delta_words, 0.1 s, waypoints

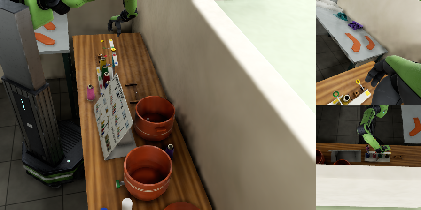R -190 939 1637, -13 99 -3, -68 -7 73, 60, tips 15 9 124, 24 84 125, 6 84 125, -10 40 66. Camera 1316, 6 69 72, 100 -9 0

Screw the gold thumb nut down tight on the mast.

R left 4 up 49 away 24 ccw 1 tipright 1 close 1t499501500i501500500m500500500r500500501
